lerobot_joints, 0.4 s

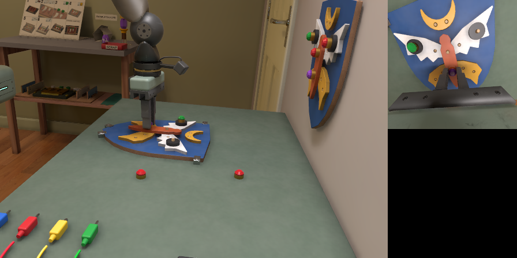R joints -13 42 -6 105 6 31 12, 551 76 42, 4 -1 -100, -14 -99 0, 19. Torso joints 476. Camera 727 -701 332, -7 93 -36, 99 10 6
{"j1.pos": -13.4, "j2.pos": 41.7, "j3.pos": -6.0, "j4.pos": 105.4, "j5.pos": 6.1, "j6.pos": 31.1, "j7.pos": 12.0, "grip.pos": 17, "t1.pos": 476.0}

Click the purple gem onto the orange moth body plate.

{"j1.pos": -13.1, "j2.pos": 43.8, "j3.pos": -5.7, "j4.pos": 104.9, "j5.pos": 6.3, "j6.pos": 29.6, "j7.pos": 11.9, "grip.pos": 8, "t1.pos": 475.4}
